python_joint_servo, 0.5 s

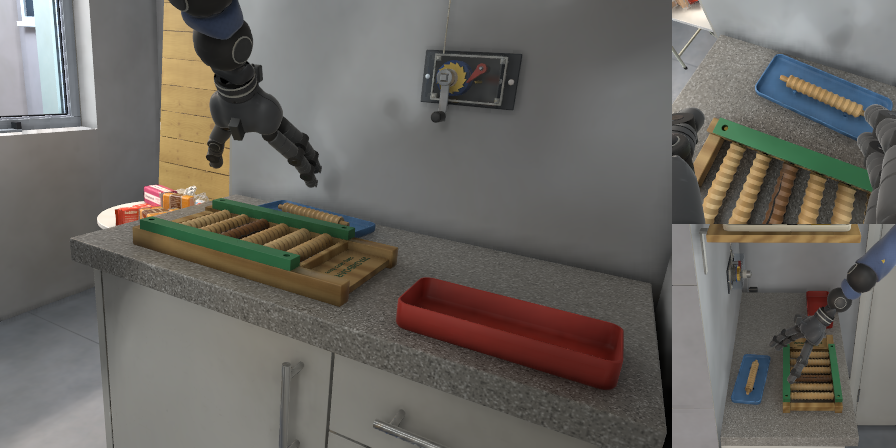R joints 149 7 -123 121 -16 2 -116, 610 277 123, 34 59 -74, 86 -52 -2, 152, tips 0 -90 177, 15 89 178, -15 89 178. Torso joints 452. Base. Camera 429 -601 291, 33 90 -29, 94 -33 7
arm.servo_j([2.599, 0.130, -2.147, 2.111, -0.284, 0.037, -2.020])
arm.gripper.move(0.152)
arm.move_thumb(0.000, -0.090, 0.177)
arm.move_index(0.015, 0.089, 0.178)
arm.move_middle(-0.015, 0.089, 0.178)
torso.move(0.452)
base.move(0.000, 0.000, 0.000)

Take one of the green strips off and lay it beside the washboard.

arm.servo_j([2.625, 0.189, -2.039, 2.166, -0.489, 0.161, -1.384])
arm.gripper.move(0.118)
arm.move_thumb(0.000, -0.073, 0.177)
arm.move_index(0.015, 0.066, 0.178)
arm.move_middle(-0.015, 0.066, 0.178)
